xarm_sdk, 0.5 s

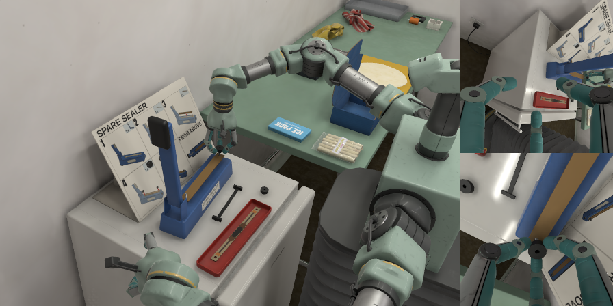R 604 -163 115, 0 0 -100, 100 -2 0, 22, tips 0 -17 147, 17 10 146, -17 10 146. L 472 408 222, 53 -54 -65, 50 -42 76, 63, tips 0 40 146, 34 -20 147, -34 -20 147. Base. Camera 102 903 968, 32 -74 -59, -90 -44 6
right.set_servo_cartesian([603.7, -163.2, 114.7, 179.7, 0.1, 88.9])
right.set_gripper_position(132)
right.move_thumb(0.0, -17.3, 146.6)
right.move_index(17.1, 10.2, 146.2)
right.move_middle(-17.2, 10.1, 146.5)
left.set_servo_cartesian([472.1, 408.2, 221.7, 130.5, 2.8, 46.8])
left.set_gripper_position(378)
left.move_thumb(0.0, 39.7, 146.3)
left.move_index(34.4, -20.0, 146.9)
left.move_middle(-34.0, -19.8, 146.7)
base.move(0.0, 0.0, 0.0)

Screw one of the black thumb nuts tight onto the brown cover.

right.set_servo_cartesian([603.5, -163.5, 109.5, 179.7, 0.1, 88.9])
right.set_gripper_position(44)
right.move_thumb(0.0, -12.4, 144.5)
right.move_index(11.2, 7.0, 143.8)
right.move_middle(-11.0, 5.5, 143.5)
left.set_servo_cartesian([472.0, 408.4, 221.7, 130.5, 2.7, 46.8])
left.set_gripper_position(380)
left.move_thumb(0.0, 39.8, 146.1)
left.move_index(34.3, -20.0, 146.9)
left.move_middle(-33.8, -19.8, 146.8)
base.move(0.2, 0.0, 0.0)
